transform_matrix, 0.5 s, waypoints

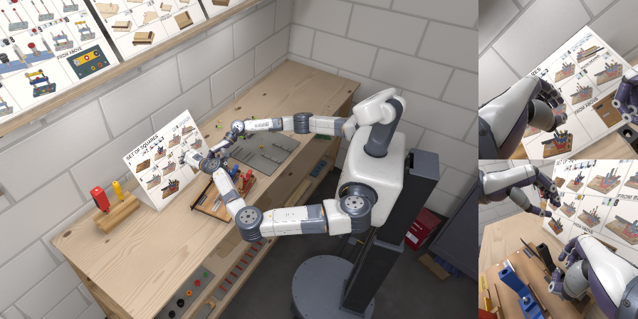R 698 -59 83, -26 69 -67, 91 41 7, 12, tips 17 28 107, 17 66 108, 6 43 74, -10 40 66, -22 39 59. L 791 29 163, 54 -20 -82, -77 28 -57, 18, tips 15 -31 124, 21 -64 125, 4 -63 125, -12 -64 122, -27 -66 110. Base. Camera 172 970 1253, 26 -67 -70, -93 -36 -1
right matrix: -0.325 0.908 -0.265 0.698 0.592 0.414 0.692 -0.059 0.737 0.068 -0.672 0.083; gripper: 0.012; thumb: 0.017 0.028 0.107; index: 0.017 0.066 0.108; middle: 0.006 0.043 0.074; ring: -0.010 0.040 0.066; little: -0.022 0.039 0.059
left matrix: -0.341 -0.772 0.537 0.791 -0.940 0.279 -0.197 0.029 0.003 -0.572 -0.820 0.163; gripper: 0.018; thumb: 0.015 -0.031 0.124; index: 0.021 -0.064 0.125; middle: 0.004 -0.063 0.125; ring: -0.012 -0.064 0.122; little: -0.027 -0.066 0.110
base: 0.000 0.000 0.000

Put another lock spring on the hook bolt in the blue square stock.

right matrix: -0.324 0.908 -0.265 0.699 0.592 0.413 0.692 -0.059 0.738 0.068 -0.672 0.130; index: 0.018 0.067 0.107; middle: 0.006 0.043 0.073; little: -0.021 0.039 0.060
